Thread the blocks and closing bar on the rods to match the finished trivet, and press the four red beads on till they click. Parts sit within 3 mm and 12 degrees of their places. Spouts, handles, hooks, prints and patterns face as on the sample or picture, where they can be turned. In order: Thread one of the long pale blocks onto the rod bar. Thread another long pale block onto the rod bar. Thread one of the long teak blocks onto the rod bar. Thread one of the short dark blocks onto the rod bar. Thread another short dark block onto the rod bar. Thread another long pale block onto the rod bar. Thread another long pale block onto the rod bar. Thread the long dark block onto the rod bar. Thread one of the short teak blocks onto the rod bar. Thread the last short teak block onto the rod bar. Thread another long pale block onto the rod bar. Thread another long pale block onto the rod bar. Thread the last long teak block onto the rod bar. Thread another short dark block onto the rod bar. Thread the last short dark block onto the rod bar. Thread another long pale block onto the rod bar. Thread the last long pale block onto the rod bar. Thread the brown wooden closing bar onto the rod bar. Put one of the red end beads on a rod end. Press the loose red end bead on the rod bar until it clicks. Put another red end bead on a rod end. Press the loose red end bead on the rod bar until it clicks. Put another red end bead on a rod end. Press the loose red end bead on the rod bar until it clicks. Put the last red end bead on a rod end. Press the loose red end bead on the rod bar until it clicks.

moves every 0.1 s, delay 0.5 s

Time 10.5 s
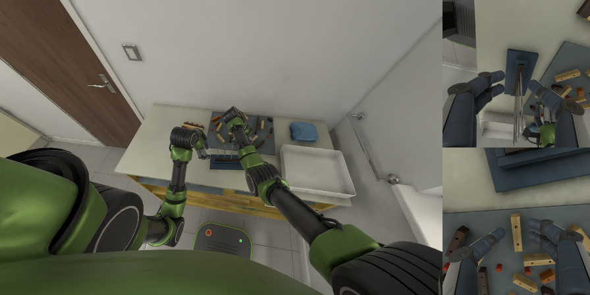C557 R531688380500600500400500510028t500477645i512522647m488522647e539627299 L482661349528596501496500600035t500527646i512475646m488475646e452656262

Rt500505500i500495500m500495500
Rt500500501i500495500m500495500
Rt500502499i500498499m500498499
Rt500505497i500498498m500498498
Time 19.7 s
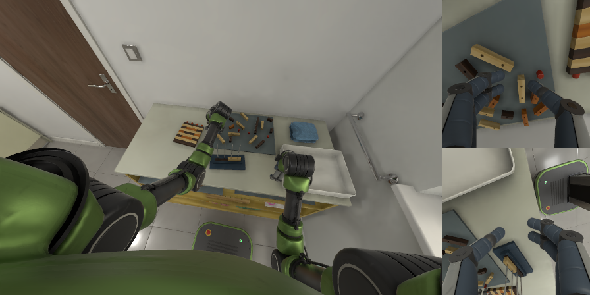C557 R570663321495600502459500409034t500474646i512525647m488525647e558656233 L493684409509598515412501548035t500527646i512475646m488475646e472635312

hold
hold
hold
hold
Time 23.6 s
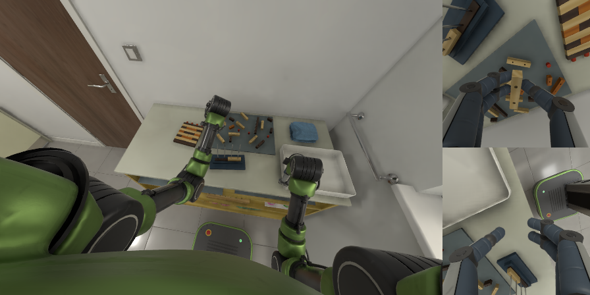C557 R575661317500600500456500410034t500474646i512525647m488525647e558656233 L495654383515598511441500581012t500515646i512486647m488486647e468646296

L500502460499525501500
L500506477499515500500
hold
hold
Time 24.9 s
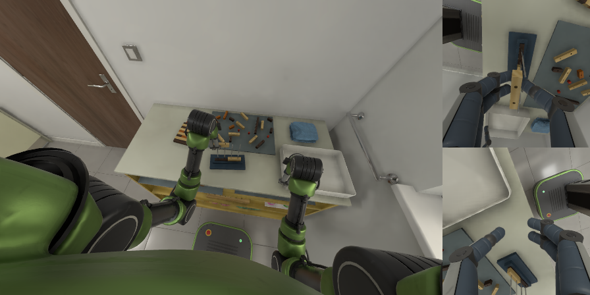C557 R575661318500600500456500410034t500474646i512525647m488525647e558656233 L495644351518598500501500600012t500515645i512486647m488486647e461653280

L499500504
L499500504
L500500503500500500500
L500502501
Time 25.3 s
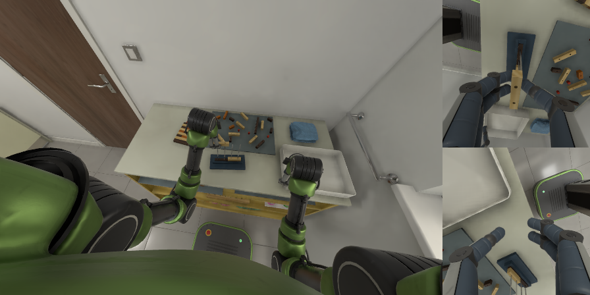C557 R575661318500600500456500410034t500474646i512525647m488525647e558656233 L495644353518598499501501600012t500515645i512486647m488486647e461652282

L500503500
L499503499
L499503499
L499504498
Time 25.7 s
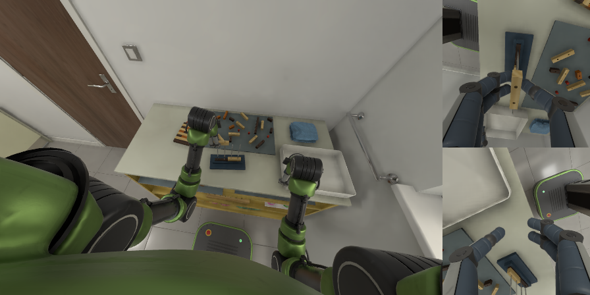C557 R575661318500600500456500410034t500474646i512525647m488525647e558656233 L495645354518598499501501600012t500515645i512486647m488486647e461652283

L500505499
L500505499
hold
hold
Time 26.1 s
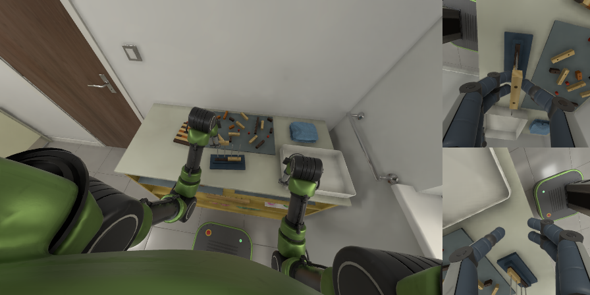C557 R575661318500600500456500410034t500474646i512525647m488525647e558656233 L495646355518598499501501600012t500515645i512486647m488486647e461652282

hold
L499512498500500495500
L498526498500501489500
L496540498499501482500
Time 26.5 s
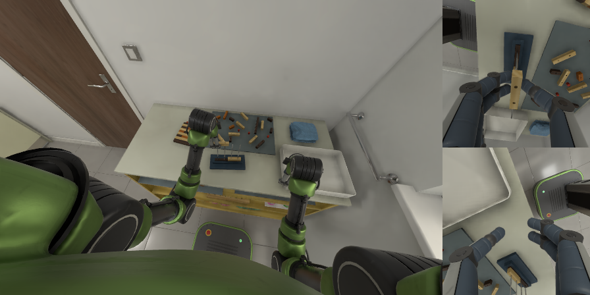C557 R575661318500600500456500410034t500474646i512525647m488525647e558656233 L495648355518598499501501600012t500515645i512486647m488486647e461653281

L496546499499500477500
L496550499499499474500
L496550499500499476500
L497545498500499483500
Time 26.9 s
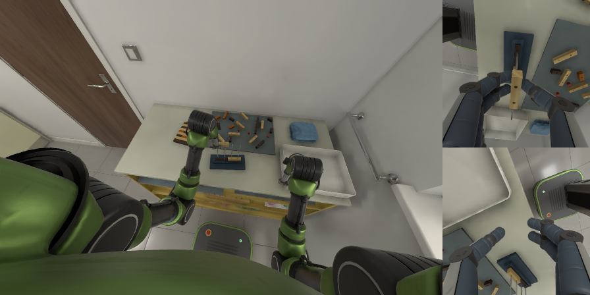C557 R575661318500600500456500410034t500474646i512525647m488525647e558656233 L495652354523597498501501600012t500515645i512486647m488486647e458654277

L499537498
L500523499
L500510499501500500500
hold
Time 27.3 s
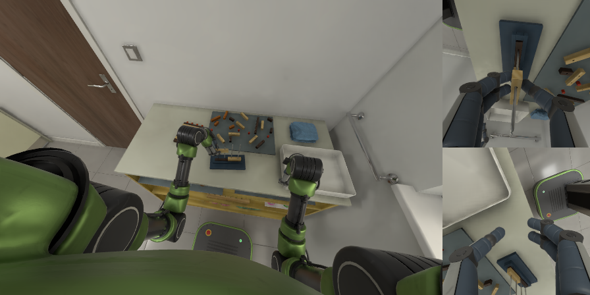C557 R575661318500600500456500410034t500474646i512525647m488525647e558656233 L495666355546589497502502600012t500515645i512486647m488486647e453656266

hold
L500499499500500506500
L500499500500500511500
L501499500500500514500
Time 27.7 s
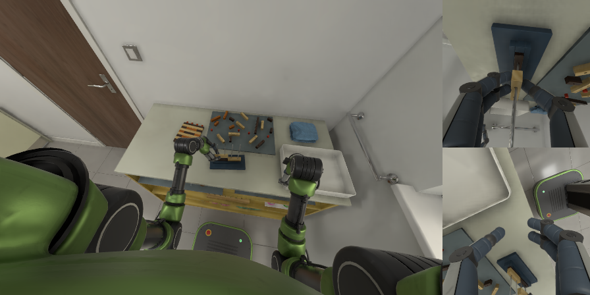C557 R575661318500600500456500410034t500474646i512525647m488525647e558656233 L494678355556583498502502600012t500515645i512486647m488486647e450656256

L501500500500500512500
L500502499500500508500
L500505499
L499507499
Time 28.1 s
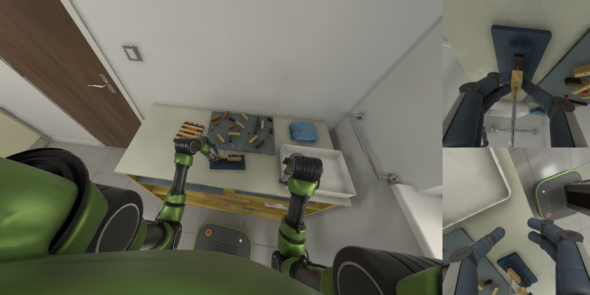C557 R575661318500600500456500410034t500474646i512525647m488525647e558656233 L494678355551586498502502600012t500515645i512486647m488486647e450656257

L500508499
L500508499
L500509499
L500509499
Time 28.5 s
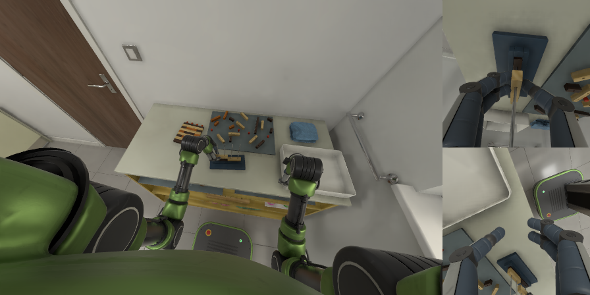C557 R575661318500600500456500410034t500474646i512525647m488525647e558656233 L494679355541591497502502600012t500515645i512486647m488486647e451656259

L499509499
L499507499
L499505499
L500503499
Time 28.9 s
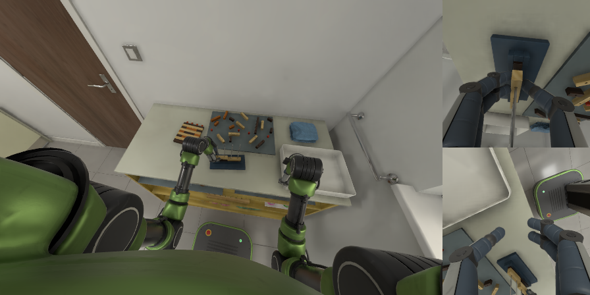C557 R575661318500600500456500410034t500474646i512525647m488525647e558656233 L494683355541591497502502600012t500515645i512486647m488486647e451656258

hold
hold
Lt500497499i500503499
Lt500499500i500501500m500501500
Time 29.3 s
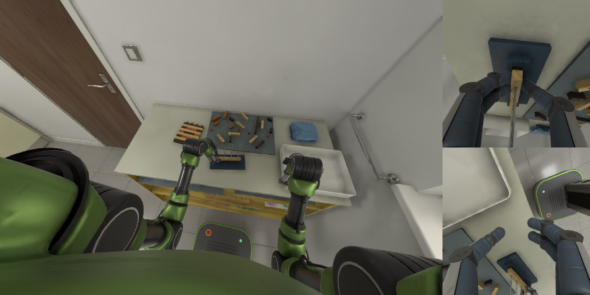C557 R575661318500600500456500410034t500474646i512525647m488525647e558656233 L494685355541591497502502600012t500515645i512486647m488486647e451656258

Lt500501500i500499500m500499500
Lt500502500i500498500m500498500
Lt500503500i500496500m500496500
Lt500504500i500496500m500496500
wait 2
L499497499
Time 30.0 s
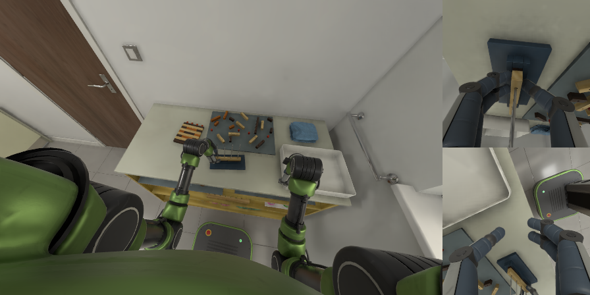C557 R575661318500600500456500410034t500474646i512525647m488525647e558656233 L494686355541591497502502600014t500516646i512485647m488485647e451656257

L499488499
L498479500500499500500
L489477502500495501500
L478481505500490502500
L470486519500482503500
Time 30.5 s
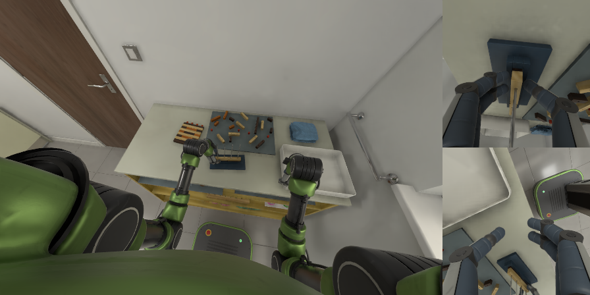C557 R575661318500600500456500410034t500474646i512525647m488525647e558656233 L494686355541591497502502600022t500520646i512481647m488481647e450656257

L469489536500474504500
L473491552499469505500
L478492559499468506500
L484493552499473505500
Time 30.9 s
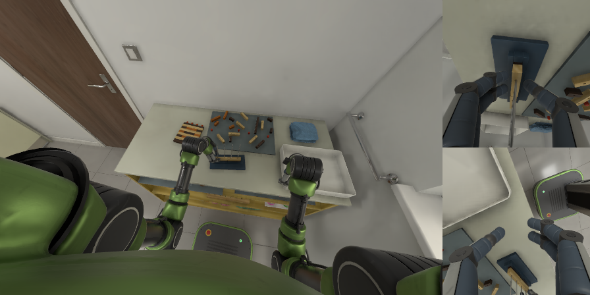C557 R575661318500600500456500410034t500474646i512525647m488525647e558656233 L492680355540592499498502600022t500520646i512481647m488481647e451656259

L489494539500479504500
L494496521500488502500
L497497508
hold
